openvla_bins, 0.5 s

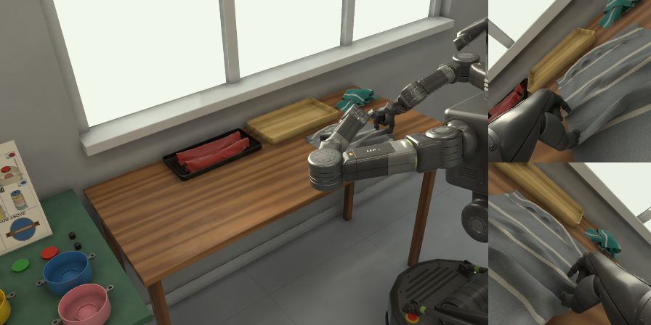R 539 -119 1796, 6 83 55, -52 -45 73, 19, tips 15 24 124, 15 73 125, 6 43 73, -10 41 65, -21 39 58. L 331 -35 1692, 6 83 56, 53 45 -72, 22, tips 15 -23 124, 15 -76 126, 6 -43 72, -10 -41 64, -21 -39 58. Base. Camera 937, -6 -83 -55

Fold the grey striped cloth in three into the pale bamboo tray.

139 137 114 128 128 128 54 128 128 128 128 128 128 128 128 128 128 128 128 128 128 128 139 137 113 128 128 128 55 128 128 128 128 128 128 128 128 128 128 128 129 128 128 128 128 128 128
